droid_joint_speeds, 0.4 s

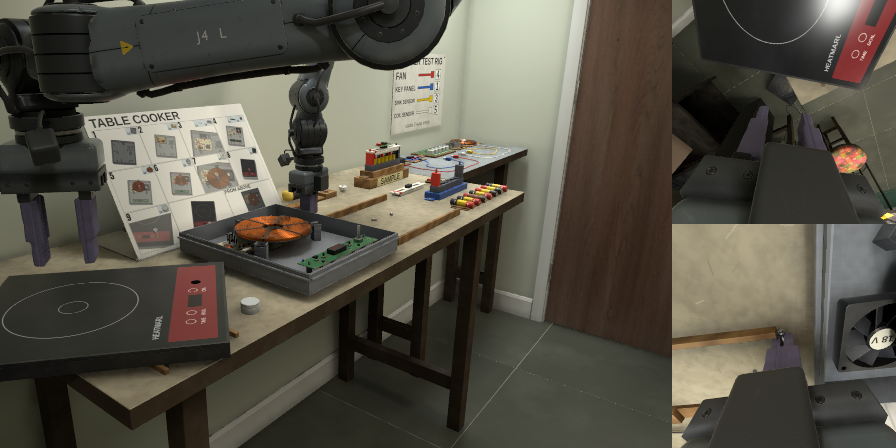R joints 47 65 -122 74 -17 -2 -34, 237 -539 812, 0 0 -100, 67 74 0, 3. L joints 32 -6 -12 56 -32 -88 -41, 573 82 977, 0 0 -100, -100 -7 0, 40. Torso joints 655. Base. Camera 362 690 1195, -15 -94 -30, -99 15 2

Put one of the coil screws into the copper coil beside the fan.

[0.20, 0.29, 0.03, 0.41, -0.20, -0.15, -0.08, 1.00, 0.00, 0.00, 0.00, 0.00, 0.00, 0.00, 0.00, 0.57, 0.000, 0.000, 0.000, 0.000]
